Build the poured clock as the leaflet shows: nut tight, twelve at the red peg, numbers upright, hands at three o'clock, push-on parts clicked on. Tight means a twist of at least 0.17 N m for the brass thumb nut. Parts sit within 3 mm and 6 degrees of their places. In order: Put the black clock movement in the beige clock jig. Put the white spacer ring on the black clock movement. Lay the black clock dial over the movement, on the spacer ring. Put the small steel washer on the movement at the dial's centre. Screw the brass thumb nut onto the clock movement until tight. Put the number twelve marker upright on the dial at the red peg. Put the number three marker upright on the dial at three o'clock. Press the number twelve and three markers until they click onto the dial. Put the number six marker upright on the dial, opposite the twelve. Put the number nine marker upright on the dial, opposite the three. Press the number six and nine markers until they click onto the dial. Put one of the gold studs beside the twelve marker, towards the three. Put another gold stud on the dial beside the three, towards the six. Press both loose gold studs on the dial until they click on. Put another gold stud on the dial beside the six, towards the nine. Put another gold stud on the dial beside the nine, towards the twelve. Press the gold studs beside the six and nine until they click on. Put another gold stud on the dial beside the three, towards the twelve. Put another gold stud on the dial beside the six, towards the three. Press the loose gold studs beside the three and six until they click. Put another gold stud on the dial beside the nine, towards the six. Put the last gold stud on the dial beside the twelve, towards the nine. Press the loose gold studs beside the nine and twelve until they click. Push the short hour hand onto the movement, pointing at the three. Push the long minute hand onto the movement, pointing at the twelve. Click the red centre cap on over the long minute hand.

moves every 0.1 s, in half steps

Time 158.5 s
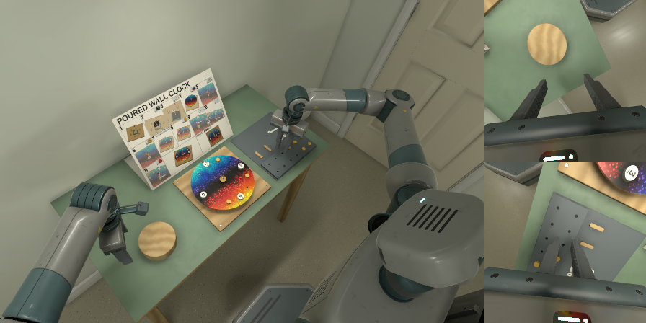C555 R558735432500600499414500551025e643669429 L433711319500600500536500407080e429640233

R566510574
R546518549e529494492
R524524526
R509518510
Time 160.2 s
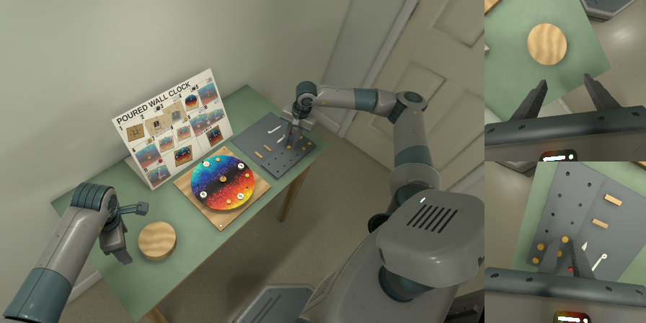C555 R567739443500600500414500551025e650668427 L433711319500600500536500407080e429640233

R501514498
R501528498
R501538498
R501536498
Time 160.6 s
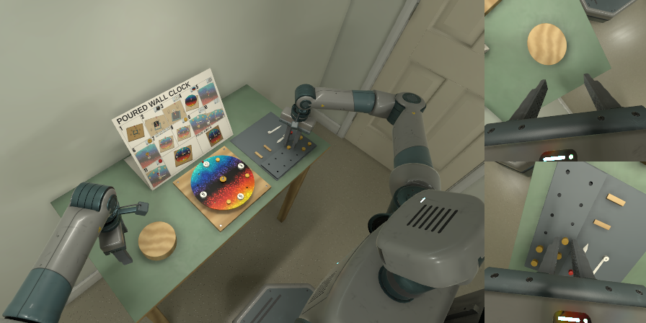C555 R567743443500600500414501551025e650669427 L433711319500600500536500407080e429640233

R501524498
hold
hold
R501498498502500501481
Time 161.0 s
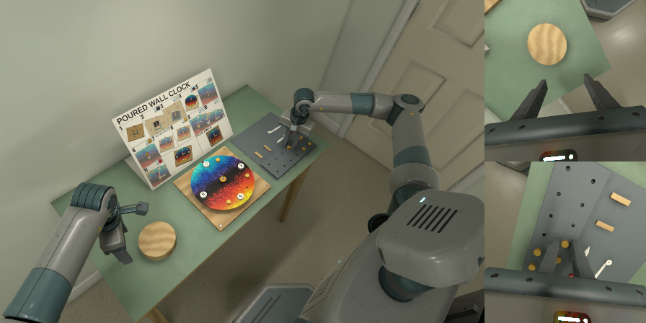C555 R567747443500600500414501551025e650671427 L433711319500600500536500407080e429640233

hold
hold
hold
hold
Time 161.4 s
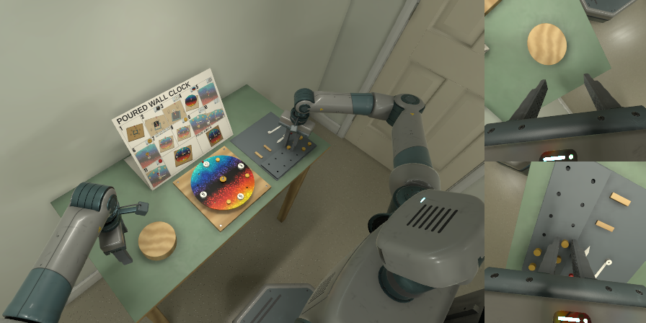C555 R567747443500600500414500551025e650671427 L432711319500600500536500407080e429640233

hold
hold
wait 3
R501480498
R497462497
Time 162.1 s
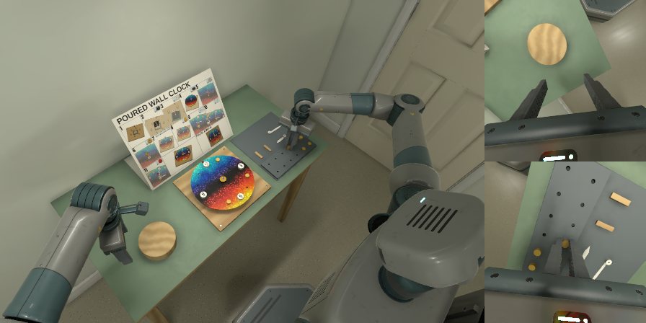C555 R567746443500600500414500551014e650670427 L432711319500600500536500407080e429640233

R485442488
R468434477
R438446460
R411464448
